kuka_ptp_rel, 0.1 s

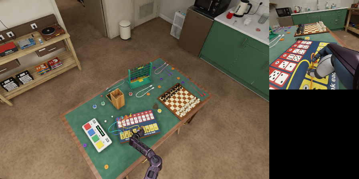R joints 43 72 -61 78 20 -71 160, 481 -609 82, 63 -35 -70, -48 -88 0, 12, tips 13 22 104, 13 57 105, 5 37 62, -9 34 55, -18 33 50. Torso joints 604. Base. Camera 119 -195 1472, 42 -41 -81, -69 -72 0

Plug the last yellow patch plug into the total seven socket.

PTP_REL {A1 0.02, A2 -0.12, A3 0.01, A4 -0.18, A5 -0.04, A6 0.06, A7 -0.04}
GRIP(12.1)
